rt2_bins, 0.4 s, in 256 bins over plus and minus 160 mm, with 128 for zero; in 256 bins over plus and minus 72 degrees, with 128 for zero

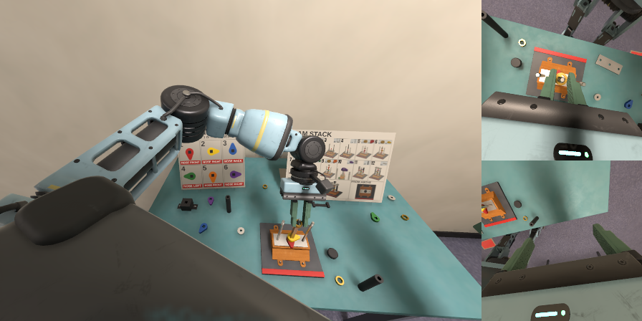R 446 -344 316, 1 1 -100, 42 -91 -1, 109. L 377 0 170, -46 -21 -86, -42 91 0, 21. Base. Camera 92 39 598, 68 35 -65, 46 -89 0

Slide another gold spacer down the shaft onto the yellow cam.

0 128 128 128 128 128 128 2 128 128 116 128 128 128 213 128 128 128
